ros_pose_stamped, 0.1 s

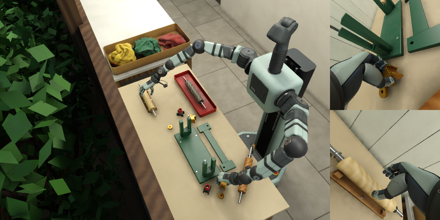R 656 -477 79, 25 1 -97, 97 -1 25, 56, tips 12 5 104, 18 74 105, 3 74 105, -11 74 102. L 498 287 44, 3 -1 -100, -63 78 -3, 27, tips 12 -14 104, 17 -54 105, 3 -53 105, -11 -53 102. Base. Camera 914 783 1487, -18 -60 -78, -92 39 -9
right_pose: {position: {x: 0.6560, y: -0.4772, z: 0.0786}, orientation: {x: 0.703, y: 0.700, z: 0.094, w: 0.088}}
right_gripper: {position: 0.0563}
right_thumb: {thumb_x: 0.0124, thumb_y: 0.0049, thumb_z: 0.1043}
right_index: {index_x: 0.0177, index_y: 0.0736, index_z: 0.1053}
right_middle: {middle_x: 0.0035, middle_y: 0.0740, middle_z: 0.1053}
right_ring: {ring_x: -0.0108, ring_y: 0.0745, ring_z: 0.1018}
left_pose: {position: {x: 0.4977, y: 0.2874, z: 0.0440}, orientation: {x: -0.335, y: 0.942, z: -0.009, w: 0.014}}
left_gripper: {position: 0.0271}
left_thumb: {thumb_x: 0.0122, thumb_y: -0.0138, thumb_z: 0.1043}
left_index: {index_x: 0.0166, index_y: -0.0537, index_z: 0.1055}
left_middle: {middle_x: 0.0031, middle_y: -0.0532, middle_z: 0.1053}
left_ring: {ring_x: -0.0111, ring_y: -0.0528, ring_z: 0.1023}
base: {forward: 0.0000, left: 0.0000, turn_left: 0.000}

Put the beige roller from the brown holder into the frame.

right_pose: {position: {x: 0.6563, y: -0.4778, z: 0.0686}, orientation: {x: 0.703, y: 0.700, z: 0.094, w: 0.088}}
right_thumb: {thumb_x: 0.0122, thumb_y: 0.0052, thumb_z: 0.1043}
right_index: {index_x: 0.0180, index_y: 0.0732, index_z: 0.1054}
right_middle: {middle_x: 0.0035, middle_y: 0.0738, middle_z: 0.1053}
right_ring: {ring_x: -0.0108, ring_y: 0.0751, ring_z: 0.1018}
left_pose: {position: {x: 0.4977, y: 0.2871, z: 0.0452}, orientation: {x: -0.335, y: 0.942, z: -0.009, w: 0.015}}
left_gripper: {position: 0.0121}
left_thumb: {thumb_x: 0.0113, thumb_y: -0.0440, thumb_z: 0.0945}
left_index: {index_x: 0.0166, index_y: -0.0386, index_z: 0.0998}
left_middle: {middle_x: 0.0036, middle_y: -0.0425, middle_z: 0.0999}
left_ring: {ring_x: -0.0105, ring_y: -0.0476, ring_z: 0.1005}
base: {forward: 0.0002, left: 0.0000, turn_left: 0.000}
